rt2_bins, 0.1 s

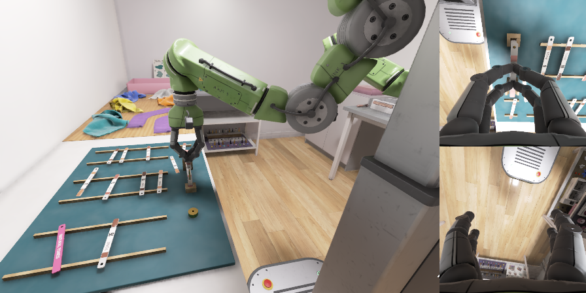R 332 -71 136, 0 0 -100, -28 96 0, 126, tips 18 -74 147, 18 74 147, -18 74 147, -18 -74 147. L 201 438 94, 0 1 -100, -3 100 1, 0, tips 18 6 146, 18 -6 146, -18 -7 146, -18 8 147. Base. Camera -317 451 370, 88 -18 -44, -19 -98 2

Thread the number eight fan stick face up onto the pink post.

0 128 128 128 128 128 128 0 128 128 128 128 128 128 128 128 128 128 128 128 128 128 126 128 128 128 255 128 128 128 128 128 128 128 128 128 128 128 128 128 128 128
